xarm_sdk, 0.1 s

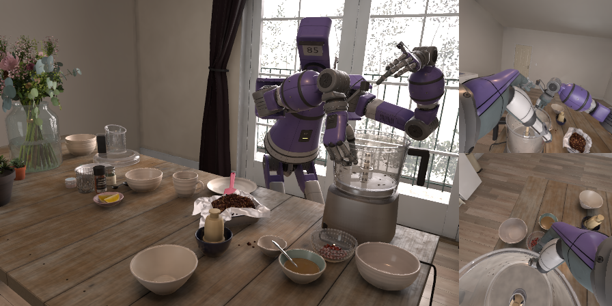R 709 -124 259, 2 56 -83, 59 -68 -44, 0, tips 16 37 124, 21 50 125, 4 53 125, -12 50 121. L 510 60 474, 3 -80 -59, -87 27 -41, 96, tips 15 12 123, 21 -106 124, 4 -106 125, -13 -107 122. Camera 1590 -619 539, -95 16 -28, 16 99 3
right.set_servo_cartesian([709.2, -124.4, 258.6, -152.2, -19.9, 30.8])
right.set_gripper_position(1)
right.move_thumb(16.0, 36.5, 123.6)
right.move_index(21.4, 50.2, 124.9)
right.move_middle(4.0, 53.1, 125.4)
right.move_ring(-11.8, 49.7, 121.5)
left.set_servo_cartesian([510.2, 59.6, 474.0, -145.5, -43.9, -132.8])
left.set_gripper_position(850)
left.move_thumb(15.0, 12.0, 123.1)
left.move_index(21.1, -105.6, 124.2)
left.move_middle(3.9, -106.2, 125.3)
left.move_ring(-12.6, -106.9, 121.5)

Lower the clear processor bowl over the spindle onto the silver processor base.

right.set_servo_cartesian([709.1, -124.1, 254.8, -150.8, -20.0, 30.3])
right.set_gripper_position(0)
right.move_thumb(21.2, 70.7, 105.6)
right.move_index(18.8, 30.2, 114.1)
right.move_middle(5.1, 37.8, 116.3)
right.move_ring(-11.3, 46.7, 120.3)
left.set_servo_cartesian([509.6, 59.3, 474.2, -145.5, -43.8, -132.9])
